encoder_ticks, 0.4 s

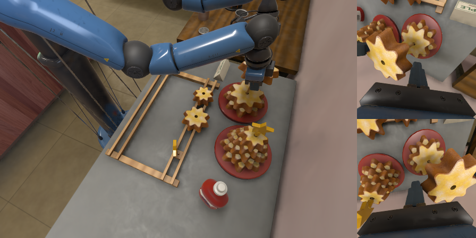R joints -19 41 68 1 -93 24, 682 -6 214, 25 11 -96, 7 99 13, 0. L joints 1 38 70 22 -95 2, 693 144 213, 21 -37 -90, 6 93 -37, 0. Torso joints 828. Base. Camera 554 -456 712, -16 45 -88, 96 28 -3
1835,2512,2821,2064,991,2318,0,2062,2482,2844,2302,966,2074,0,828,0,0,2048

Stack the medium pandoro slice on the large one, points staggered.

1834,2509,2806,2066,1008,2318,0,2063,2480,2825,2308,986,2062,0,828,0,0,2048
